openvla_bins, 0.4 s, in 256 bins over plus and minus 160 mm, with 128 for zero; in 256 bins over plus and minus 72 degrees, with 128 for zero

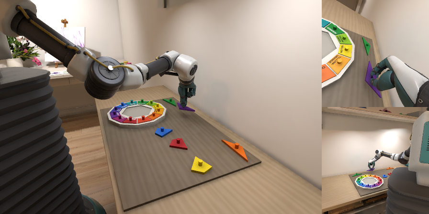R 106 -17 873, 4 92 40, 17 -40 90, 6, tips 15 35 124, 24 55 126, 7 56 126, -10 40 64, -21 39 58. Base. Camera 407, -3 -92 -39

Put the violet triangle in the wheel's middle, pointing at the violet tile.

45 127 132 129 135 131 0 128 128 128 128 128 128 128 128 128 128 128 128 128 128 128 128 128 128
